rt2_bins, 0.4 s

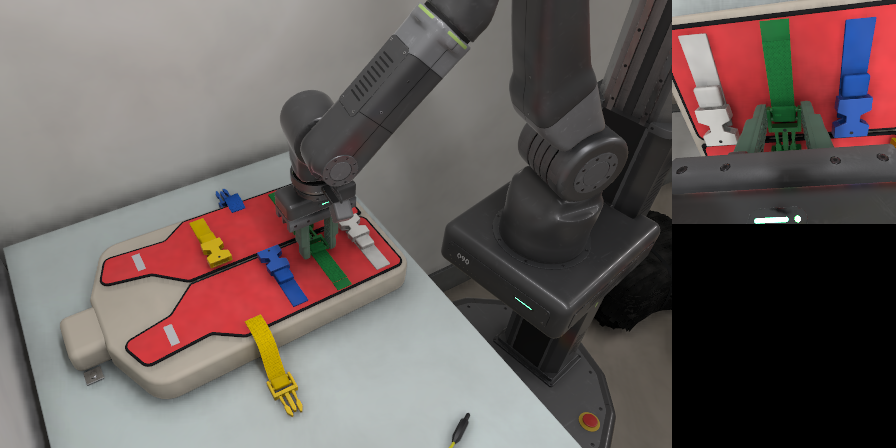R 403 -191 71, 0 1 -100, 98 -18 0, 35. Camera 798 310 746, -47 -54 -70, -76 65 1

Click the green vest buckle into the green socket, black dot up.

0 124 108 129 129 128 128 198
